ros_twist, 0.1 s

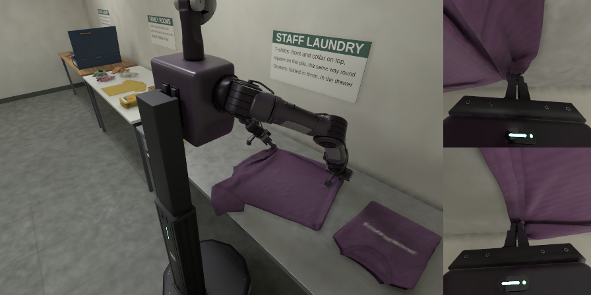R 652 -344 858, 64 7 -76, -10 99 1, 3. L 631 95 858, 60 -25 -76, 38 92 0, 4. Base. Camera -429 -747 1693, 52 66 -54, 77 -64 -4

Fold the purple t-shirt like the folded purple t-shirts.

right_twist: {linear: {x: 0.087, y: 0.010, z: -0.085}, angular: {x: 0.00, y: 0.06, z: -0.13}}
right_gripper: {position: 0.000}
left_twist: {linear: {x: 0.064, y: 0.005, z: -0.085}, angular: {x: 0.02, y: -0.03, z: 0.10}}
left_gripper: {position: 0.000}
cmd_vel: {linear: {x: 0.000, y: 0.000}, angular: {z: 0.00}}
